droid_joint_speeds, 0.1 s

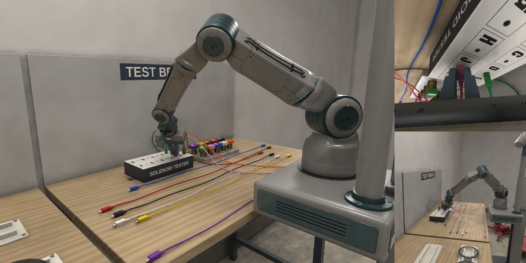R joints -52 53 -42 98 -3 31 84, 625 105 78, 32 -46 -82, 83 57 1, 11. Torso joints 560. Base. Camera -201 786 377, 70 -69 -20, -70 -71 -1

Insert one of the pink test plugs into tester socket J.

[0.00, 0.01, 0.00, 0.01, 0.00, -0.02, 0.01, 1.00, 0.003, 0.000, 0.000, 0.00]
